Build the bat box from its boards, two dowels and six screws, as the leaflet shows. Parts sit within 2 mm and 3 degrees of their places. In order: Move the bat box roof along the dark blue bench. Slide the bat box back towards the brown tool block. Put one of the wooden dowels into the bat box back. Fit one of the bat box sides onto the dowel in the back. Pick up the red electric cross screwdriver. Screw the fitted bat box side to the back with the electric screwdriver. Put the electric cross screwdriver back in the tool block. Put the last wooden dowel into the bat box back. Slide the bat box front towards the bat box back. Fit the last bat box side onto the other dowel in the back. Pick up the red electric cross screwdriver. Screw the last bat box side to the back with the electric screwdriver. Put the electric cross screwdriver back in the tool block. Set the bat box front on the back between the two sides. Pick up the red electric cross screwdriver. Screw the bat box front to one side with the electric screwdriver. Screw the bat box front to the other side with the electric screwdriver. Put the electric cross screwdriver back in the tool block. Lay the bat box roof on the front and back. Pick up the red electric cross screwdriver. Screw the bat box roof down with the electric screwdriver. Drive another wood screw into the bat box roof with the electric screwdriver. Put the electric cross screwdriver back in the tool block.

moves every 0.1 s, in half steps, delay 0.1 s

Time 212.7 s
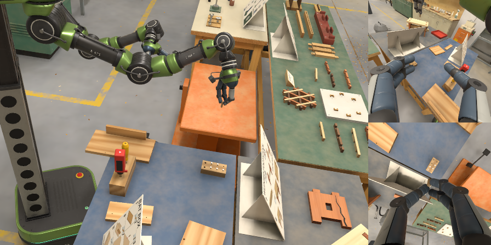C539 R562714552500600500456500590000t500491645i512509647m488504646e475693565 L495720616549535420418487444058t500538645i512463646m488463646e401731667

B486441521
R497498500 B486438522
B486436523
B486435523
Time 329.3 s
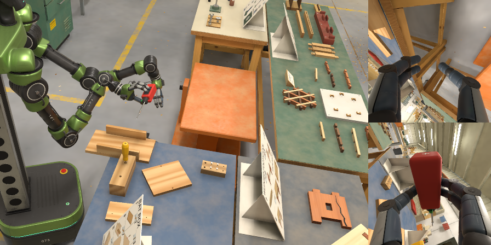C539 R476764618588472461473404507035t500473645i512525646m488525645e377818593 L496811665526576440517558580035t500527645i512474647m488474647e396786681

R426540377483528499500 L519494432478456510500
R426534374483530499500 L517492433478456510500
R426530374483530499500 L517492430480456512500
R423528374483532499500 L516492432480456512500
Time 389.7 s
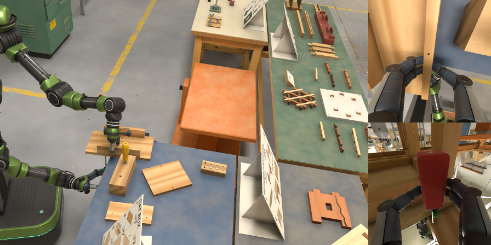C539 R432868577594485530471505596034t500479640i512531648m488530648e312821555 L445814577502599512494512401009t500511643i512485646m488485646e371776628

hold
R503484503
R502488501
R502494501t500530487
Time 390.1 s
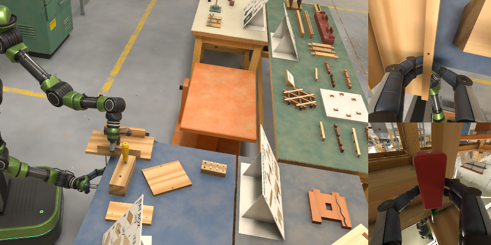C539 R432867577594485530471505596035t500476642i512529647m488528647e312821555 L445814577502599512494512401009t500511643i512485646m488485646e371776628

R502500501
R502502501
R500502503
R499504502
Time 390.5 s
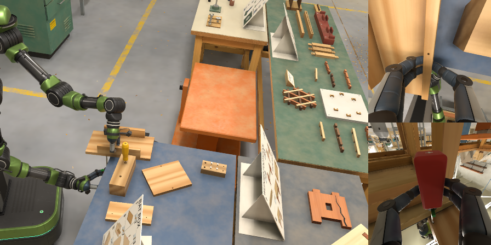C539 R433868577594484529471505596035t500476642i512529647m488528647e314821556 L445814577502599512494512401009t500511643i512485646m488485646e371776628

R499504502
hold
hold
hold
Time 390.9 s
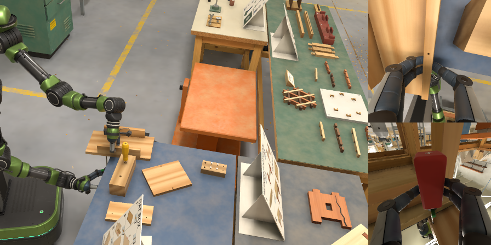C539 R433868577594483529471505596035t500476642i512528647m488528647e314821556 L445814577502599512494512401009t500511643i512485646m488485646e371776628

hold
hold
hold
R499500502
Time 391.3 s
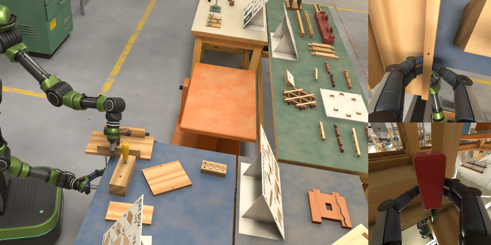C539 R432869577594484529471505596035t500476642i512528647m488528647e314821556 L445814577502599512494512401009t500511643i512485646m488485646e371776628

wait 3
R502498501
R503498500
R504498501
R504498501
R503494500
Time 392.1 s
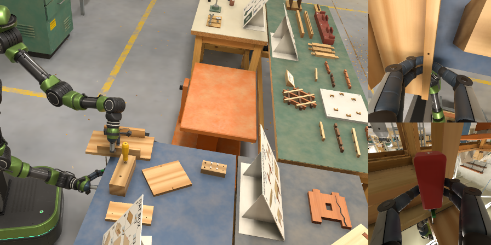C539 R433869577594484529471505596035t500476642i512528647m488528647e315821556 L445814577502599512494512401009t500511643i512485646m488485646e371776628

R502492501
R500488500
R500488500
R500486500
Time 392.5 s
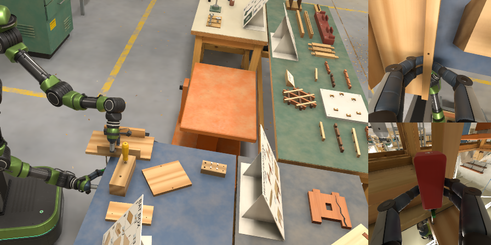C539 R433868577594484530471505596035t500476642i512528647m488528647e314821556 L445814577502599512494512401009t500511643i512485646m488485646e371776628

R502482501
R502480501
hold
R502484501
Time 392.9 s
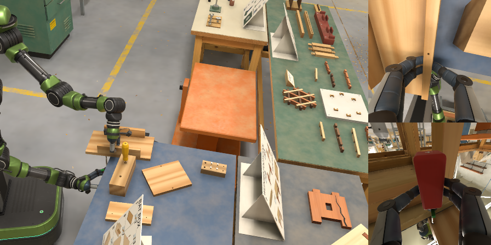C539 R433867577594485530470505595035t500475643i512527647m488527646e312821555 L445814577502599512494512401009t500511643i512485646m488485646e371776628

hold
R502488501
R503494503
R503500503
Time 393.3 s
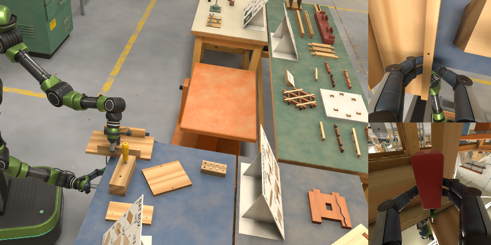C539 R433867577594484530470505595035t500474643i512527646m488527646e313821555 L445814577502599512494512401009t500511643i512485646m488485646e371776628

R502504501
R500504500
R497508500
R499508502
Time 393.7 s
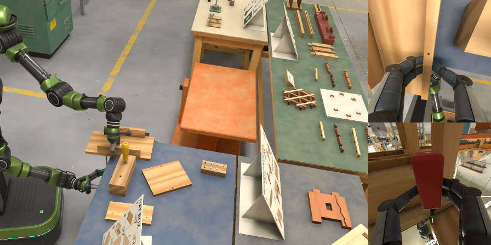C539 R433868577594483530470505595035t500474643i512527646m488527646e314821556 L445814577502599512494512401009t500511643i512485646m488485646e371776628

R499510502
hold
hold
hold
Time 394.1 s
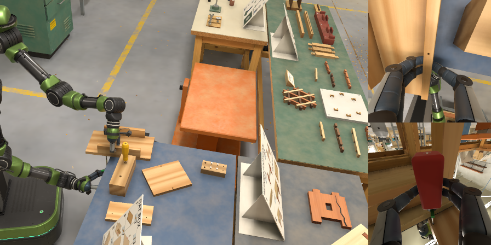C539 R433869577594483530471505596035t500474643i512527647m488527646e315821556 L445814577502599512494512401009t500511643i512485646m488485646e371776628

hold
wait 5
R498498499
hold
hold
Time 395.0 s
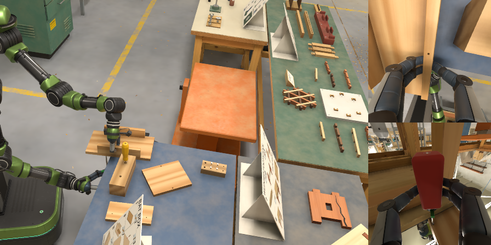C539 R433869577594484529471505596035t500474643i512527647m488527646e315822556 L445814577502599512494512401009t500511643i512485646m488485646e371776628

hold
R500502500
R499508502
R497518500503500500500
R493526499507502501500
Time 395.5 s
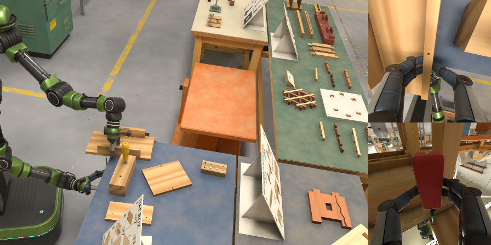C539 R433870577594484529471505596035t500474643i512527647m488527646e316822556 L445814577502599512494512401009t500511643i512485646m488485646e371776628

R486530498516504503500
R479528498525506505500
R473520498535508508500
R469512497542510509500
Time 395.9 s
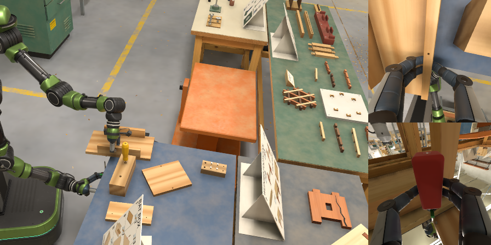C539 R430875576595483525474493596035t500474643i512527647m488527646e317822557 L445814577502599512494512401009t500511643i512485646m488485646e371776628

R471508497548512509500
R474504496548512509500
R480502496549514507500
R481502497549514507500
